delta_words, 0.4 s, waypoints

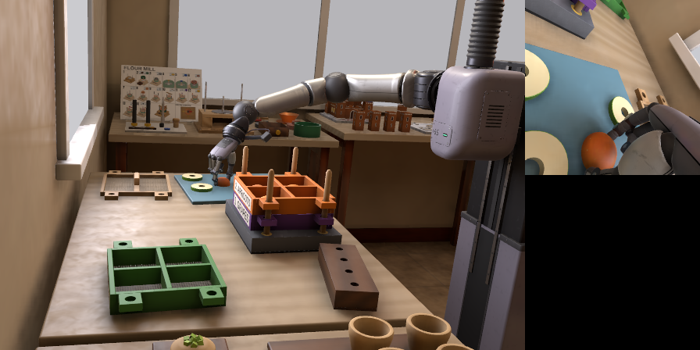R -82 397 1443, 0 100 0, -61 0 -79, 23, tips 12 14 104, 13 63 105, 5 36 60, -8 34 53. Base. Camera 420, 2 25 97, 100 -7 0

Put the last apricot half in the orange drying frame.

R right 10 up 23 near 17 ccw 1 close 15t501505500i500495499m500500498r500500498
